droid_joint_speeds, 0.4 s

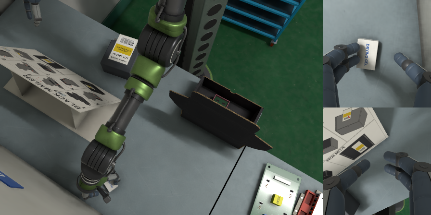R joints -8 -4 110 46 -81 92, 505 -70 983, 35 15 -93, 4 -99 -15, 22, tips 0 -20 145, 12 19 147, -12 19 146. L joints 34 18 61 9 -42 150, 529 536 829, -9 16 -98, 98 20 -5, 55, tips 0 37 146, 12 -36 147, -12 -36 147. Torso joints 759. Base. Camera 390 661 1812, -15 -28 -95, -90 45 1

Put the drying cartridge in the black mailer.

[0.00, -0.01, 0.01, 0.00, 0.00, 0.00, 0.83, 0.000, 0.000, 0.000, 0.000, 0.000, 0.000, 0.000, 0.000, 0.000, 0.03, -0.15, 0.30, 0.07, -0.17, -0.09, 0.57, 0.000, 0.000, 0.000, 0.000, 0.000, 0.000, 0.000, -0.003, -0.004, 0.001, 0.000, 0.000, 0.000]
